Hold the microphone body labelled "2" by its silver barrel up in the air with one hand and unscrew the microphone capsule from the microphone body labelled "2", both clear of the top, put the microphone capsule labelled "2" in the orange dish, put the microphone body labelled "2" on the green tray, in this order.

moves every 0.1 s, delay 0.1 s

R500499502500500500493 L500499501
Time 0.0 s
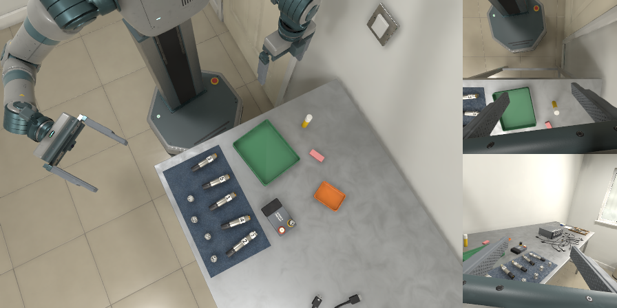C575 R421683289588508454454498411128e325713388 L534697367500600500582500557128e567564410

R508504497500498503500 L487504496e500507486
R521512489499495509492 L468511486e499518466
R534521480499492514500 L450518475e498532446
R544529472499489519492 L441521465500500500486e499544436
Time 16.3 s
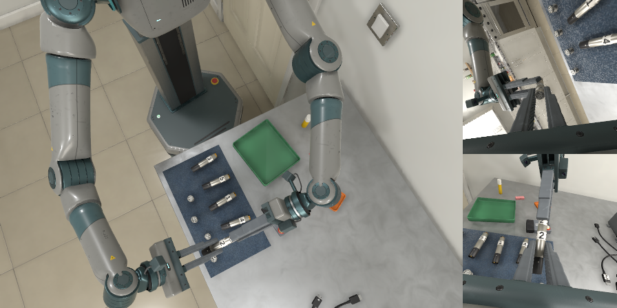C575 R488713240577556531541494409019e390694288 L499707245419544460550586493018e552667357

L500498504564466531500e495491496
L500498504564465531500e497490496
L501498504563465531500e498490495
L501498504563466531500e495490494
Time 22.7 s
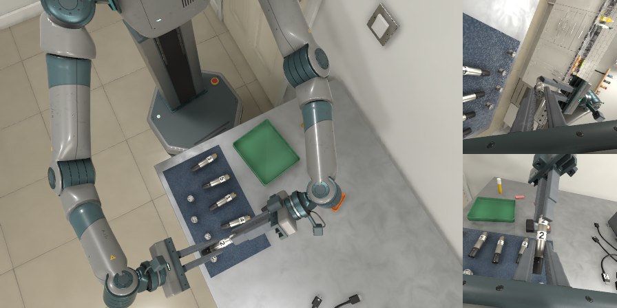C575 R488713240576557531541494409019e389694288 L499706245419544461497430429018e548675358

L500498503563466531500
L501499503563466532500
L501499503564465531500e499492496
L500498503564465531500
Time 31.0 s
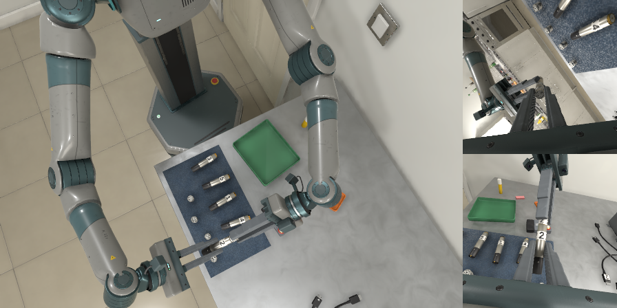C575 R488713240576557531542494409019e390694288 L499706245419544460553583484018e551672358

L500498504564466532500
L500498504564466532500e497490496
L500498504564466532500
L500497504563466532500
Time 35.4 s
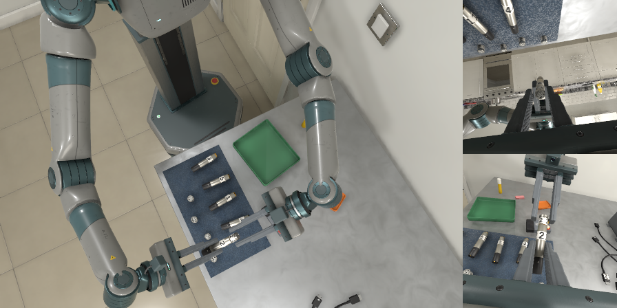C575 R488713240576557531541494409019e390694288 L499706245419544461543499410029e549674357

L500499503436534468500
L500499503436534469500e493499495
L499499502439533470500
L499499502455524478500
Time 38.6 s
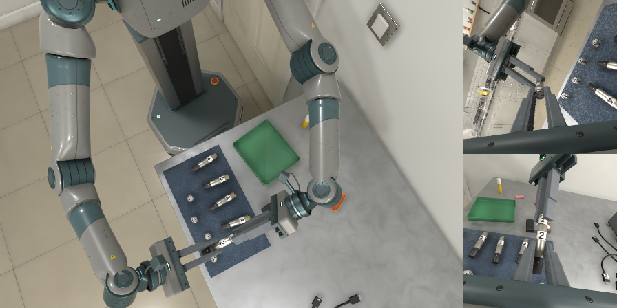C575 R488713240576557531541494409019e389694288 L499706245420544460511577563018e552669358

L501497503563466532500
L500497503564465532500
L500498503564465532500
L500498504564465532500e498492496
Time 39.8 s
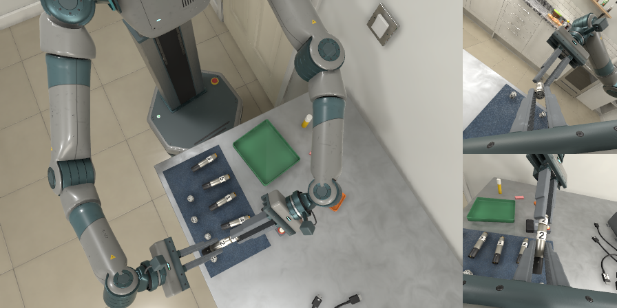C575 R488713240577557531541494409019e389694288 L499706245419544461441434547018e553664357

hold
hold
hold
L499498502497502499500
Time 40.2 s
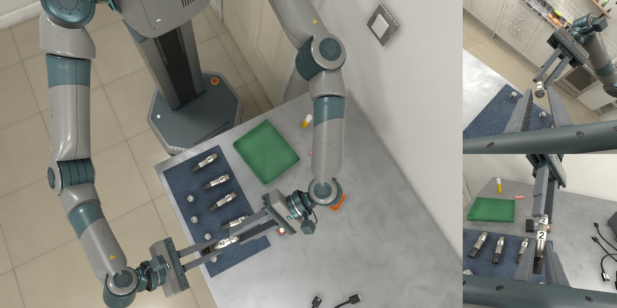C575 R488713240577557530541494409019e389694288 L500706246419544461441434547030e554664357

L499498502481511491500
L499498502463520482500
L500499503448528474500
L500499503441532471500e491507497
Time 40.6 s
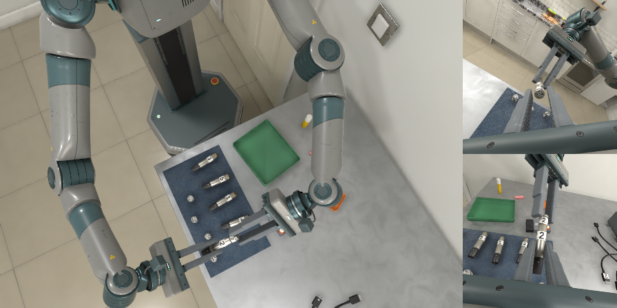C575 R488713240577557531541494409019e389694288 L500706245419544461442446560030e553665357

L500499503438534469500
L500498502437534469500
L499499502436535469500e490503497
L499499503436535469500
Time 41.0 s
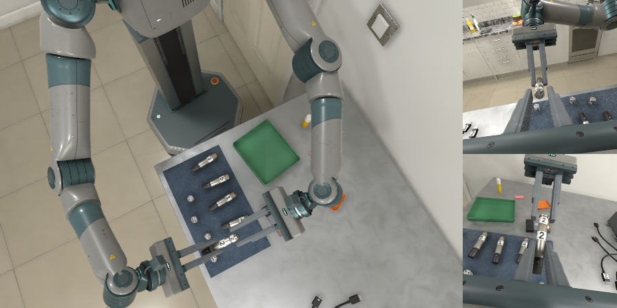C575 R488713240577557531541494409019e389694288 L500706245419544461462512592030e552668357

L499499503436535468500
L499498503436534468500
L500498503436534468500
L500498502436534469500
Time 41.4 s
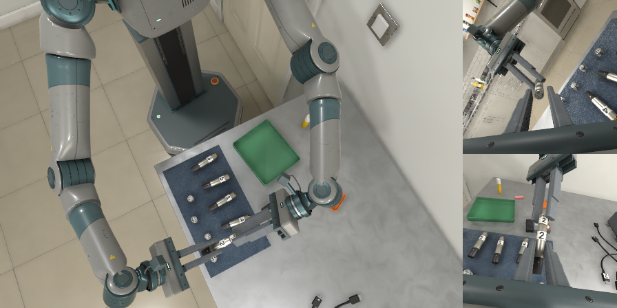C575 R488713240577557531541494409019e389694288 L499706245419544461508574566030e552669358

L500499502437535469500e489501495
L499499502437535468500
L500498502436534468500
L500498503436534468500
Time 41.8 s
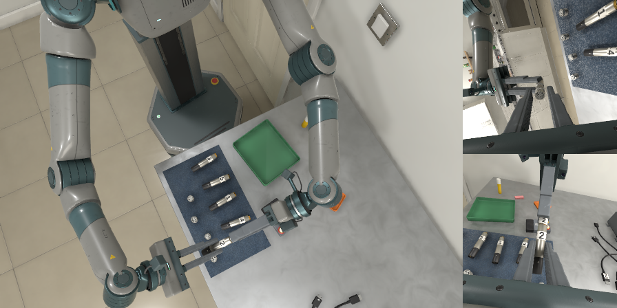C575 R488713240577557531541494409019e389695288 L499706245419544461548588498030e550671358

L500499503436534469500
L500499503436535469500e491500497
L499499502436535468500
L500498502436534468500
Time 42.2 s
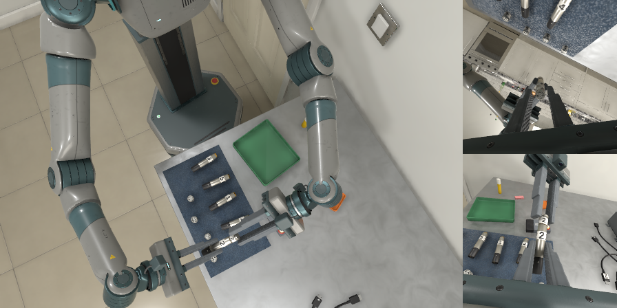C575 R488713240577557531541494409019e389695288 L499706245419544461557544431030e550674358

L500498502436534468500
L500499503437534469500
L500498502436534469500
L499499502436534469500e492499495
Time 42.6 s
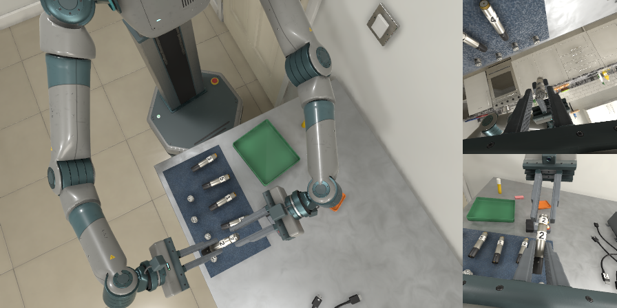C575 R488713240577557531541494409019e389694288 L499706245419544461534480408030e549674358

L499499502436535468500
L500499503439533470500
L500498503455524477500
L500498503473514487500
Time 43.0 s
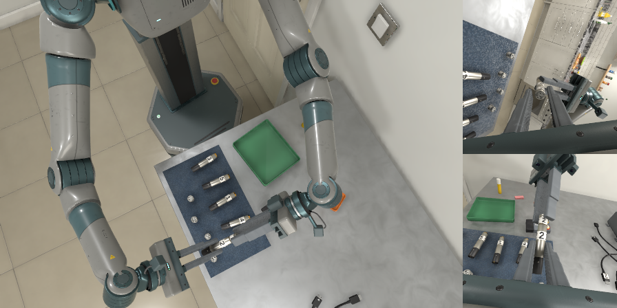C575 R488713240577557531541494409019e389694288 L499706245419544461482418446030e547675357

hold
L500498502496502498470
hold
hold
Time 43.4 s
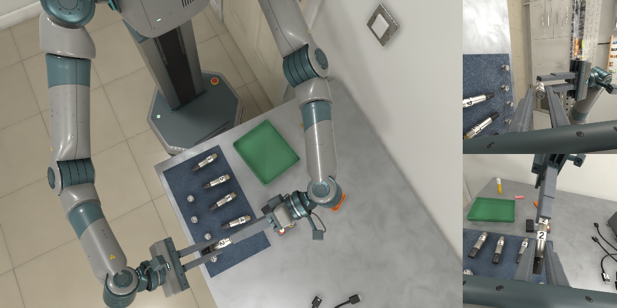C575 R488713240577557531541494409019e389694288 L499706245419544461467411470019e547676358

hold
L500499503503498502500
L500499503518490509500
L500499503536480518500
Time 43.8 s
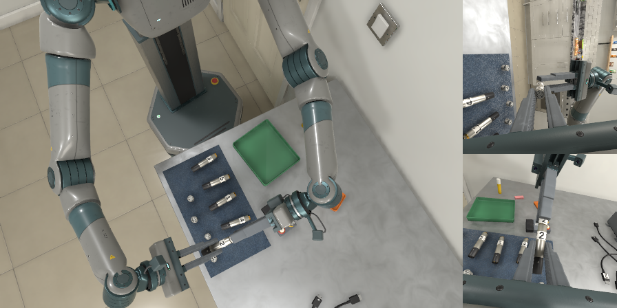C575 R488713240577557530541494409019e389694288 L499706245419544461467411468018e547675357

L500498503551472525500
L500498503559468529500e499493497
L500498503562466531500
L501498503563466531500
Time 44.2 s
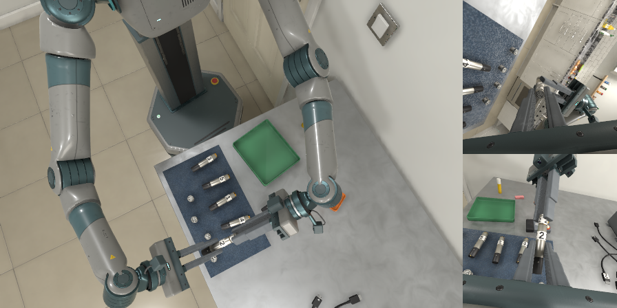C575 R488713240576557531541494409019e389694288 L499706245419544460503436424018e548676358

L500499503564466532500
L500499503564466532500e498491496
L500499503564466532500
L500498503564466531500
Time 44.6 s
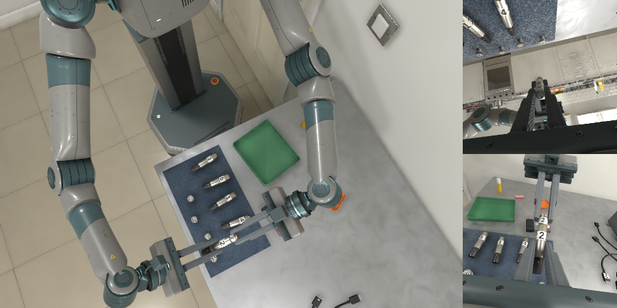C575 R488713240576557531541494409019e389694288 L499706245419544460545503411018e549674358

L501498504564466531500
L500498504564466531500
L500499504564465532500e499492497
L500498504564465532500
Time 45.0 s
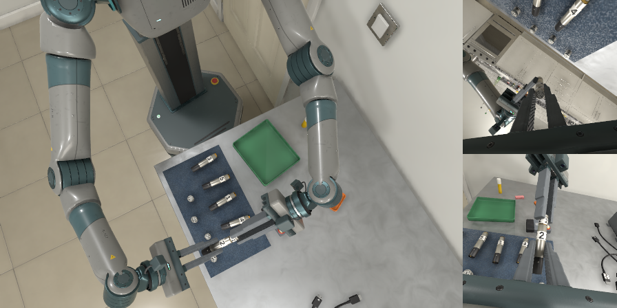C575 R488713240576557531541494409019e389694288 L499706245420544460559568457018e550673358

L500498504563466532500
L500498504563466532500
L500498504563466532500
L500498504564466532500e496491495
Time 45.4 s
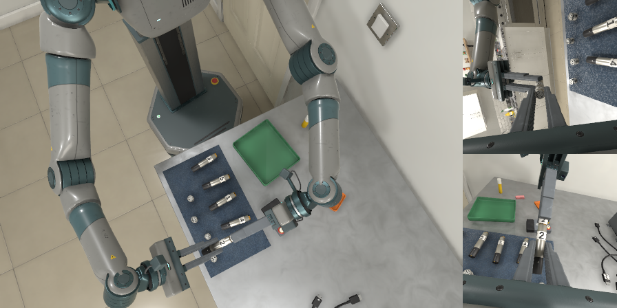C575 R488713240576557531541494409019e389694288 L500706245420544460534589531018e551671358

L500498503564466532500e496490495
L500497503563466532500
L500497503563466532500
L500497503563465532500
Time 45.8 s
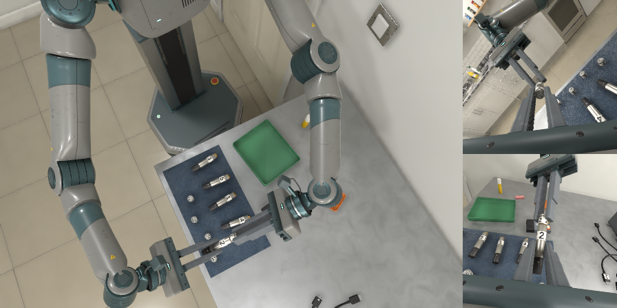C575 R488713240576557531541494409019e389695288 L500706245419544461487551585018e552669357

L500497504564465532500
L500497504564465532500e497491496
L501497504564466532500e495490496
L501497503560467530500e496490494
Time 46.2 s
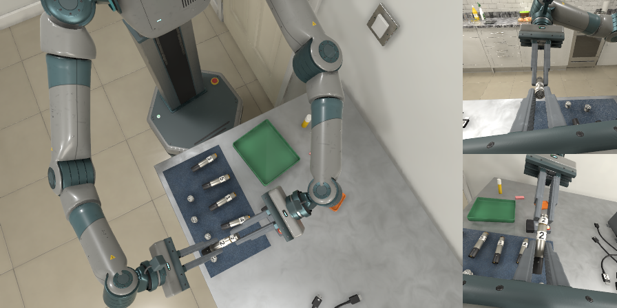C575 R488713240577556531541494409019e389695288 L500706245419544461452489587018e553667358

L501498503545476522500
hold
hold
hold
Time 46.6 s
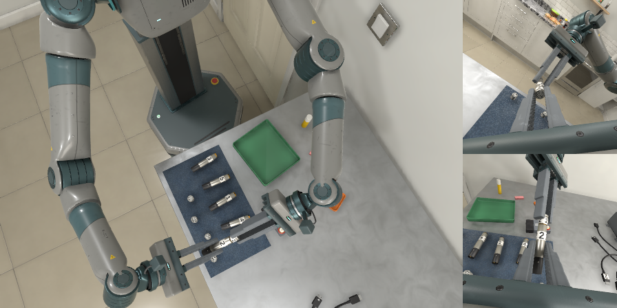C575 R488713240577556531541494409019e389694288 L500706245419544461441436549018e553665357

L501498503501499501500
hold
hold
L501498503500500500512
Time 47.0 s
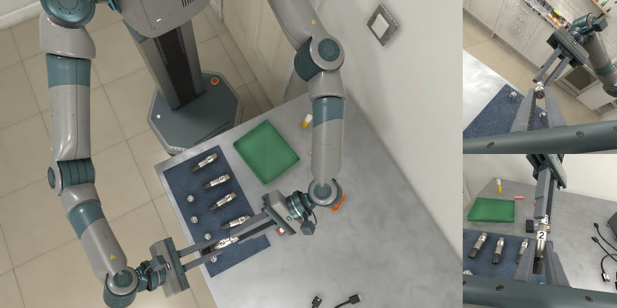C575 R488713240577556531541494409019e389694288 L500706245419544461441434547018e553665357

hold
hold
L499498503
L499498503496502499500
L499498503481510491500
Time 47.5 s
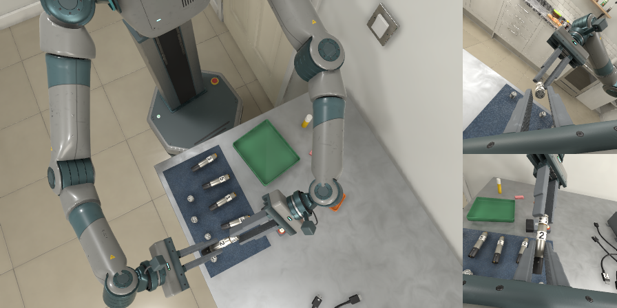C575 R488713240577557531541494409019e389694288 L500706245419544461441434547030e553664357

L499499503463520482500
L499499503448528474500
L500499503441532471500e492506497
L500498503438534469500
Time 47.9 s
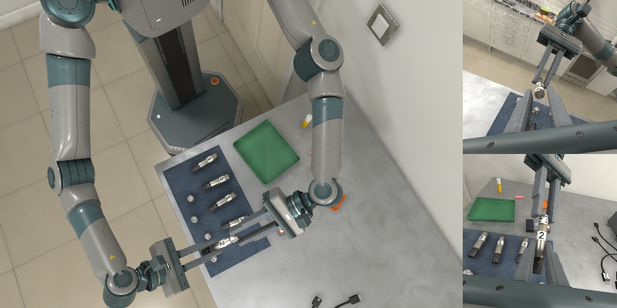C575 R488713240577557531541494409019e389694288 L500706245419544461443459572030e553666357

L500498502437534469500
L499498502436535469500
L499499502436535469500e490504497
L499499503436535469500
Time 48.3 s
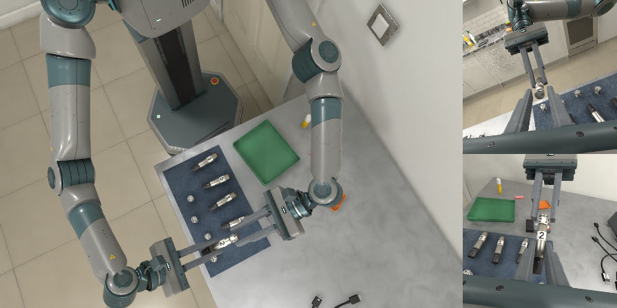C575 R488713240577557531541494409019e389694288 L500706245419544461472530591030e552668358

L500498503436534469500
L500498503436534469500
L500499503436534468500
L499499502436534468500
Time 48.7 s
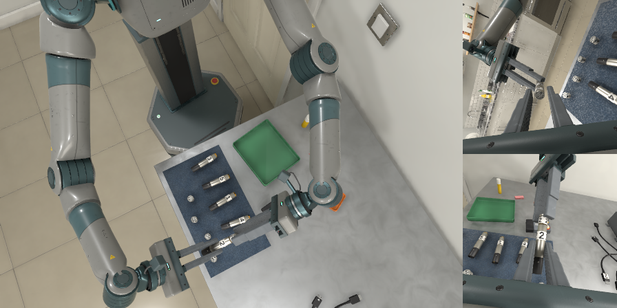C575 R488713240577557531541494409019e389694288 L500706245419544461520583552030e551670358

L499499502436535468500e490501496
L499498502436535468500
L500499502436534468500
L500499503436534468500
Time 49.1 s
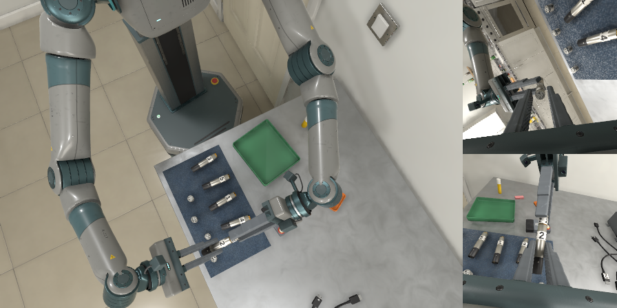C575 R488713240577557531541494409019e389694288 L499706245419544461554581479030e550672358

L500499503437534469500
L500498503437534468500e493501496
L500498502437534468500
L500498502436534468500
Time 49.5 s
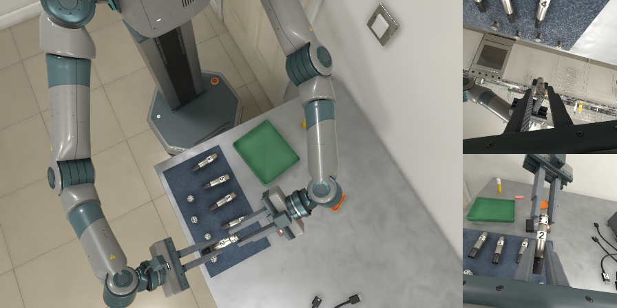C575 R488713240577557531541494409019e389694288 L499706245419544461553527420030e549674358

L500498502439533470500
L499499503455525478500
L499499503473515487500
hold
